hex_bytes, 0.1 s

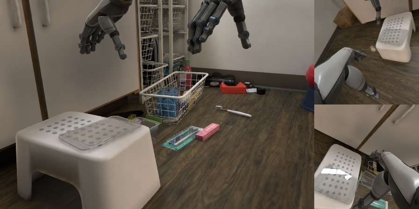R -136 92 660, -2 100 -1, -74 -1 67, 96, tips 14 -28 114, 21 122 114, 4 122 115, -13 123 111, -29 119 91. L 124 60 549, 0 100 0, 96 0 27, 96, tips 15 12 123, 21 -106 124, 4 -106 125, -13 -107 122, -28 -104 102. Camera 463, -1 32 95, 100 3 0

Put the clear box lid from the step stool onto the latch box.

8027FF80B8008008000008008008008008008008008008008008008008008008007FD80180D800800800000800800800800800800800800800800800800800800800
